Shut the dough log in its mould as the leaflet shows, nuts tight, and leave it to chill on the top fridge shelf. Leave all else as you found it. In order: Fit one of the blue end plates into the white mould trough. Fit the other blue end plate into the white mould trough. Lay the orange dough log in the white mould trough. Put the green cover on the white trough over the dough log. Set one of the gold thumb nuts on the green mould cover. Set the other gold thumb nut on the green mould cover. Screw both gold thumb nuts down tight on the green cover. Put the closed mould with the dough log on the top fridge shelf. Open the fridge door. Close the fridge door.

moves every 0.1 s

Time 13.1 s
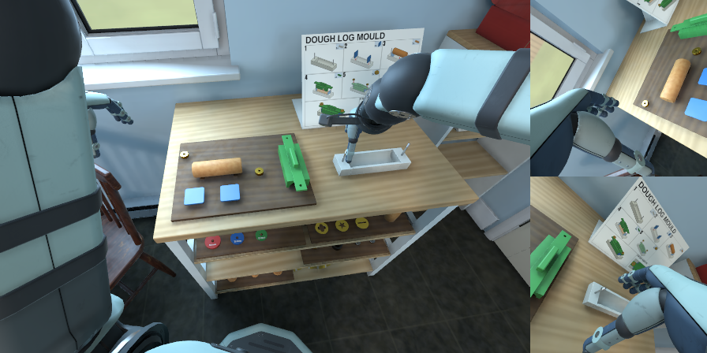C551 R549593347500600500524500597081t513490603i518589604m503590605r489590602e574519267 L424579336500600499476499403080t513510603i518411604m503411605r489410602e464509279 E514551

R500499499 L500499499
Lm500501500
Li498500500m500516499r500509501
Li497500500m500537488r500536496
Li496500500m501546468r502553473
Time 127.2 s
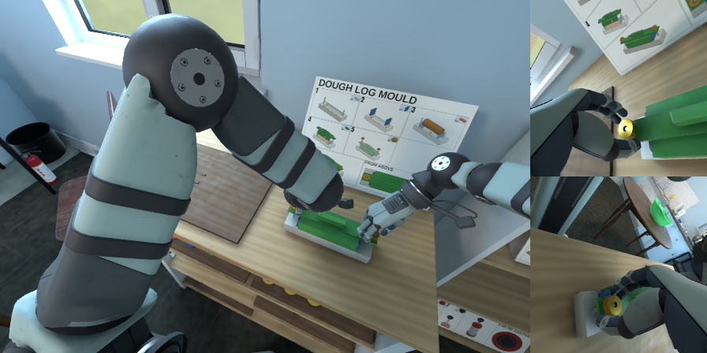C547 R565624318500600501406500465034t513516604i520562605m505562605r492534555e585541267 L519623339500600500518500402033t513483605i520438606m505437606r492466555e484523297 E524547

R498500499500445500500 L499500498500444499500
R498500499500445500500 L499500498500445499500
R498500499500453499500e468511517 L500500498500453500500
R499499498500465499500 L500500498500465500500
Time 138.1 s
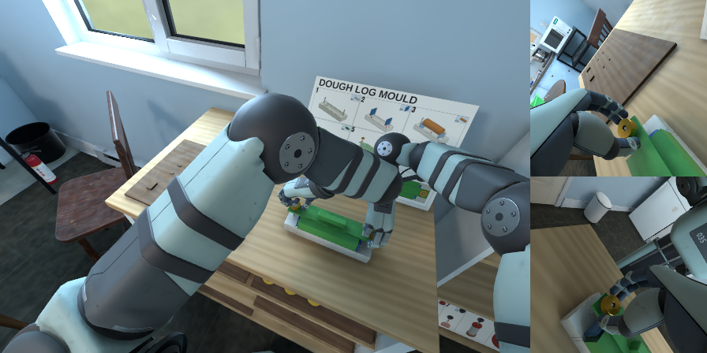C547 R564624318500600500475500403028t512519604i520560605m505560605r492534555e567550278 L519624339500600500591500459026t513481605i520442606m506441606r492466555e501538296 E524547

Rt500504500i500495500m500496500 Lt500495500i500507500m500506500
Rt500504500i500495500m500496500 L499499499501500501500t499500500i500507500m500506500
Rt500499500i500495500m500496500 Li500502499m500504499
Ri500501500m500496500 L500499499500500500500t500492498i499504498
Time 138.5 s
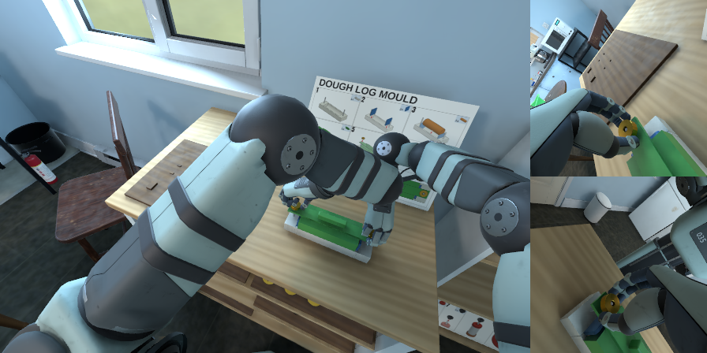C547 R563624318500600500475500403022t512521605i520555606m505555605r492534555e567550278 L519624339499600500591501459021t513480605i521447606m506446606r492466555e502538296 E524547

Ri500501500m500496500 Lt501485496i498506497m499505497r500500498
Rm500495500 Lt502482494i498509497m499508496
Rt501506499i500495499m500498499 L499499499t502483495r500500497
Rt501510498i499493498m500497498r500500498
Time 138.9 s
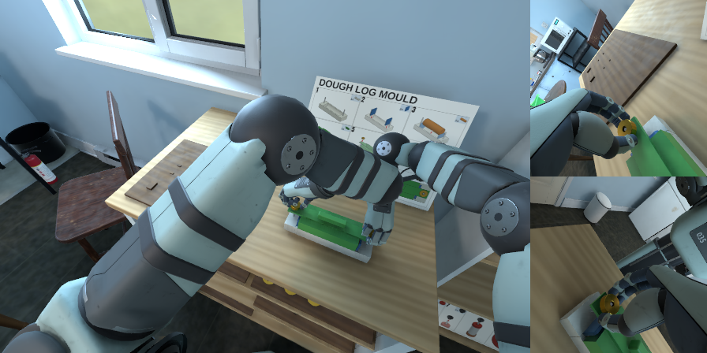C547 R563624318500600500475500403020t512521604i520555605m505552605r492534555e567550278 L519624339500600500591500459018t512477604i520447605m505446605r492466552e502538296 E524547

Rt501508499i499495499 Lr500500498
Rt501509498r500500497 Lr500500498
Rt501510498i499495499m500496499
Ri499494498m500496498r500500498 Lr500500498
Rt502511497i499493498m500495498r500500498
Rr500500498 Lr500499498
Rr500500498
L499498498
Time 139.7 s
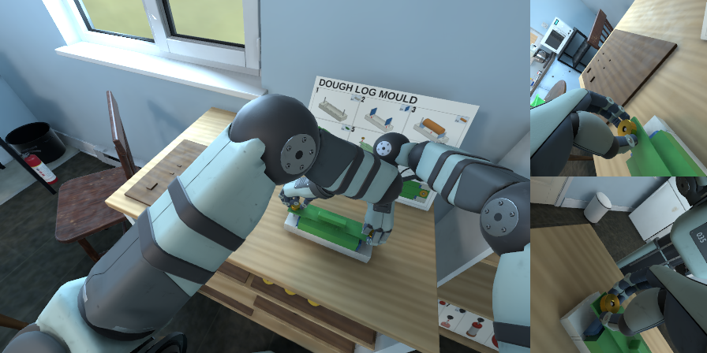C547 R563624318500600500475500403019t512522604i520554605m505552605r492534549e567550278 L519624339500600500591500459018t512477604i520447605m505446605r492465548e502538296 E524547

Rr500501498
Lr500499499
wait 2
R499499498500512500500r500501499 L499498499500511500500
R499499498500525500500 L499498499500525500500
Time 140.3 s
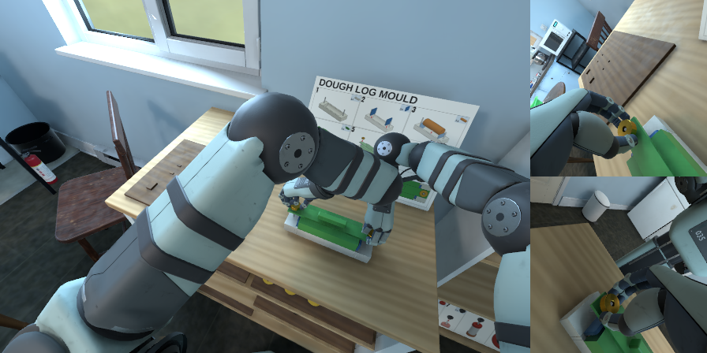C547 R563624318500600500469500405019t512522604i520554605m505552605r492535548e569550277 L519624339500600500588500453018t513477604i520447605m505446605r492464547e501536295 E524547

R500499498500538500500 L499498498500539500500
R500498498500549500500t502512497 L499498499500549500500
R500498498500554500500t503514497i499492498m500495498 L499498499500553500500
R500498499500555500500t503515496m500494498 L499498499501555501500
